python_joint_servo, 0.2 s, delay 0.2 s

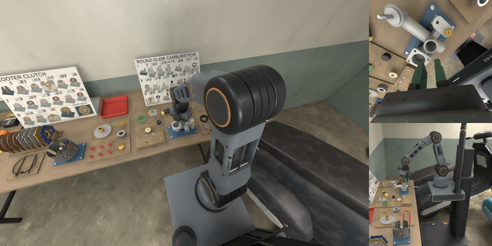R joints -7 7 125 0 48 52, 405 43 113, 0 -1 -100, -70 -71 1, 20. Torso joints 459. Base. Head -17 54. Camera 10 145 650, 57 -17 -80, -29 -96 0
arm.servo_j([-0.128, 0.127, 2.185, -0.008, 0.832, 0.913])
arm.gripper.move(0.020)
torso.move(0.459)
base.move(0.000, 0.000, 0.000)
head.move(-0.295, 0.935)

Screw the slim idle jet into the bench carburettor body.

arm.servo_j([-0.397, 0.210, 2.184, -0.001, 0.745, 1.717])
